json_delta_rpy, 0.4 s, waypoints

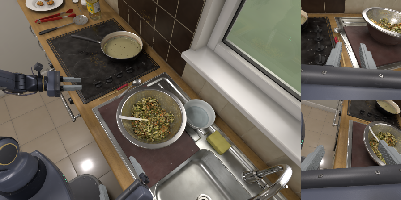R 365 -102 238, 11 88 -47, 93 8 37, 110. L 411 349 156, 91 -33 -27, -33 -94 5, 34. Camera 356 -211 798, 36 41 -84, 81 -58 7

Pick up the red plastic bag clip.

{"right": {"position": {"x": 0.3, "y": 0.1, "z": -0.1}}, "left": {"position": {"x": 129.7, "y": -22.2, "z": -91.0}, "rotation": {"roll": 7.2, "pitch": 15.3, "yaw": 22.2}}}
